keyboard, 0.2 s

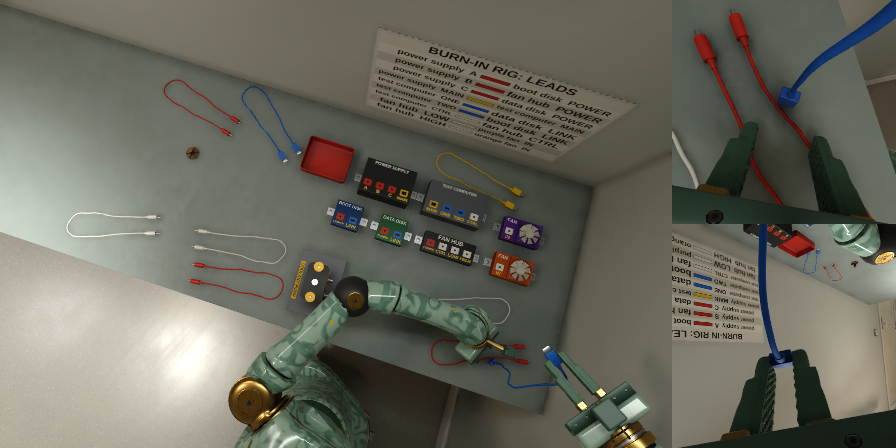R 376 757 -92, -46 45 76, -80 15 -57, 16. L 405 1229 -119, 38 84 -37, -69 -1 -72, 43. Base. Camera 1272, 1 98 19, 100 -1 0

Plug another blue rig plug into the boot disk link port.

R> x16 L> d12 f3 s11
